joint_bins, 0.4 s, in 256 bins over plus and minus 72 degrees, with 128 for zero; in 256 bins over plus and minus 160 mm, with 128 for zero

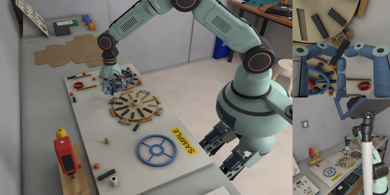R joints 25 38 82 10 50 -15, 521 -229 56, 5 5 -100, 96 -27 4, 15, tips 0 -17 132, 13 8 132, -13 8 131. Torso joints 224. Base. Camera 644 650 678, -25 -76 -60, -95 32 0

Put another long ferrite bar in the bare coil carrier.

132 116 155 138 117 87 20 128 129 128 129 127 128 127 128 129 128 128 128 128
